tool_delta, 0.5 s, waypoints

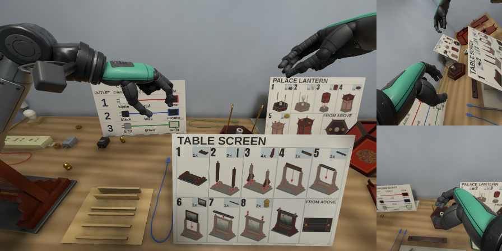R 236 95 327, -61 77 16, 25 -1 97, 28, tips 15 25 125, 24 68 126, 6 68 125, -10 41 66, -22 39 59. L -76 179 296, 29 94 20, -83 35 -44, 42, tips 15 -19 124, 24 -76 126, 6 -75 125, -10 -40 66, -22 -39 59. Base. Head 0 30. Camera 1276, 0 63 78, 100 0 0

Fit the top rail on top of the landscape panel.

R500500500500500500501t500500500i500500500m500500500r500500500l500500500 L523460632517488564499t500500500r500500500l500500500 B500500500
